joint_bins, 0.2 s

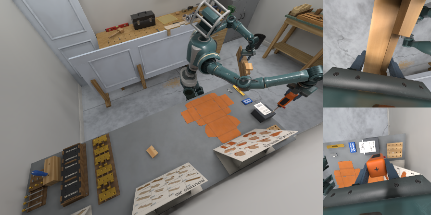R joints 101 62 -62 49 -104 112 136, 489 -574 353, 19 9 -98, 50 -87 1, 42. L joints 107 16 -112 84 -73 75 142, 500 47 177, 2 0 -100, -98 18 -2, 58. Torso joints 414. Base. Camera -286 -1083 1035, -7 57 -82, 100 0 -8

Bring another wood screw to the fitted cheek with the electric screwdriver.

128 128 128 129 128 128 129 75 128 128 128 128 128 128 128 43 128 132 130 129
